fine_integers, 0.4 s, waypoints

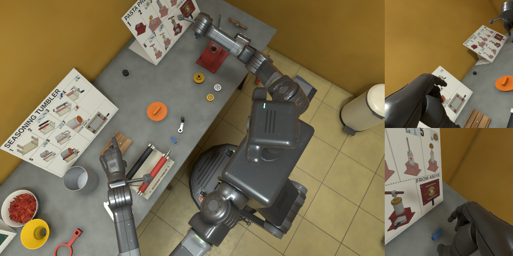R 583 -481 98, 20 -1 -98, 30 -95 7, 33, tips 15 13 125, 15 80 125, 6 43 74, -10 40 66, -22 39 59. L 451 258 243, 38 -26 -89, -74 49 -46, 72, tips 15 12 123, 15 -105 124, 6 -44 75, -10 -40 66, -21 -39 60. Base. Camera 101 255 1225, 17 -23 -96, -82 -57 -1
58338,-48102,9770,30458,4734,3041,3348,1510,1338,12452,1525,8024,12537,625,4347,7449,-994,4009,6605,-2173,3915,5912,45127,25812,24300,-13443,25183,-6111,7193,1508,1229,12299,1495,-10542,12365,643,-4387,7476,-1030,-4008,6643,-2138,-3856,6034,0,0,0

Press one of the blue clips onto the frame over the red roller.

59429,-49821,8721,31273,-1094,1828,3359,1523,1320,12472,1504,7957,12567,621,4283,7455,-997,4017,6546,-2153,3915,5914,45165,25824,24274,-13435,25174,-6135,7169,1501,1195,12310,1535,-10566,12419,645,-4386,7466,-1038,-3997,6688,-2071,-3845,6045,-2,1,-1
